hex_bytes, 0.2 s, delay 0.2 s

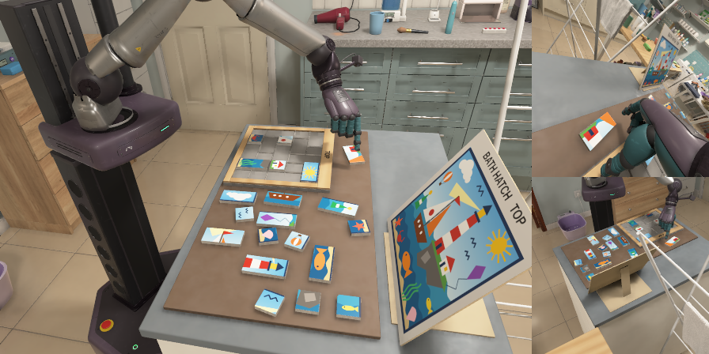R 186 509 877, 0 100 0, 43 0 -90, 66, tips 15 -8 124, 15 102 125, 7 44 74, -10 40 66, -21 39 60. Camera 579, -3 58 81, 100 5 0

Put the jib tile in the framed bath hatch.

8308147FF7F58018B44FB800800800800800800800800800800800800800800800
